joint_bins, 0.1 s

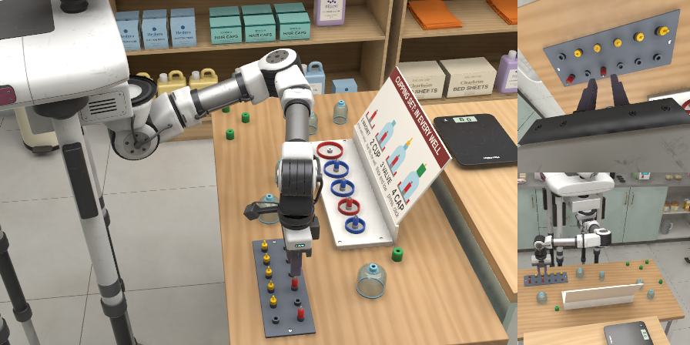R joints 0 106 88 112 74 86 82, 489 -380 80, 0 0 -100, 22 98 0, 26. Torso joints 539. Base. Camera 163 -1193 991, 24 76 -61, 95 -31 -2

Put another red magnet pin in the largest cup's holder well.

128 128 129 128 128 128 128 60 128 128 128 128
